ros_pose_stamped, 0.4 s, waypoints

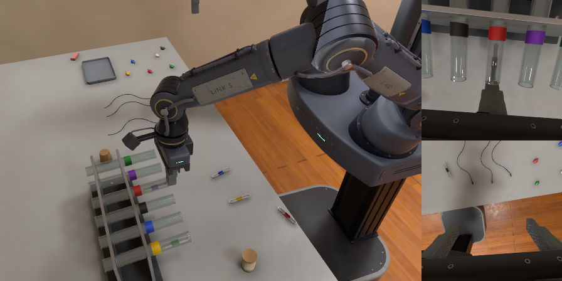R 431 -360 326, 0 0 -100, 0 -100 0, 110. L 608 105 96, 8 1 -100, 9 -100 0, 0. Camera 686 644 696, -23 -71 -66, -95 30 1
right_pose: {position: {x: 0.4306, y: -0.3601, z: 0.3260}, orientation: {x: -1.000, y: 0.000, z: 0.001, w: 0.000}}
right_gripper: {position: 0.1100}
left_pose: {position: {x: 0.6084, y: 0.1048, z: 0.0963}, orientation: {x: -0.998, y: -0.043, z: -0.039, w: 0.002}}
left_gripper: {position: 0.0000}

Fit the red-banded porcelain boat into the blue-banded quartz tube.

right_pose: {position: {x: 0.4308, y: -0.3599, z: 0.3260}, orientation: {x: -1.000, y: 0.000, z: 0.001, w: 0.000}}
left_pose: {position: {x: 0.6020, y: 0.1074, z: 0.0966}, orientation: {x: -0.999, y: -0.026, z: -0.042, w: 0.000}}
